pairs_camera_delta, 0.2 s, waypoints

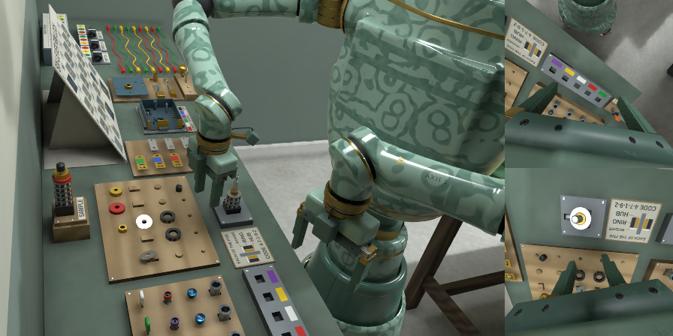R -96 56 987, -15 81 57, 62 53 -58, 46. L 120 157 772, -15 81 56, 68 50 -53, 110. Base. Camera 688, 15 -81 -56

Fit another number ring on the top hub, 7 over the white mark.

R: position x=-18 y=+11 z=-14 rotation rx=+3.1 ry=-17.0 rz=-11.7 | L: position x=+0 y=+0 z=+0 | base forward=+0 left=+0 turn_left=+0.0
